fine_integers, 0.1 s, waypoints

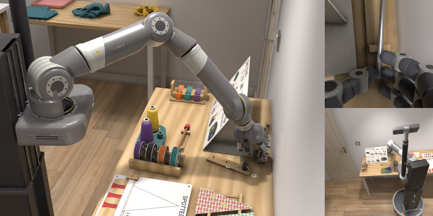R 793 173 34, 42 21 -88, 88 -31 35, 7, tips 0 -16 175, 30 10 177, 0 14 178, -30 11 178. Base. Camera 416 -1146 1010, 0 86 -51, 100 1 1
79327,17329,3382,23608,17913,7302,720,0,-1605,17550,3034,1001,17701,0,1445,17836,-3034,1056,17772,0,0,0

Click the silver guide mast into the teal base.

78999,16276,3258,23486,18108,7336,0,0,-1367,17375,3034,1076,17709,0,1034,17728,-3034,1047,17711,-10,0,5
